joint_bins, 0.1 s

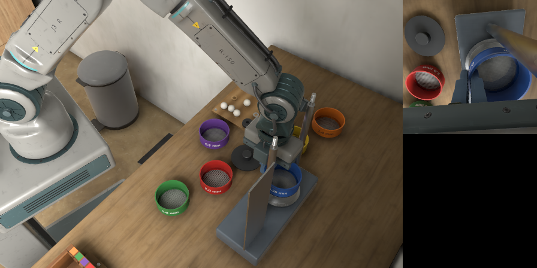R joints 34 41 -20 96 15 47 -72, 416 -403 101, -4 -1 -100, 22 -98 0, 3. Torso joints 522. Base. Camera 58 -698 822, 33 51 -79, 80 -60 -5

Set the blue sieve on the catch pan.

130 127 129 130 130 125 126 0 128 128 128 128
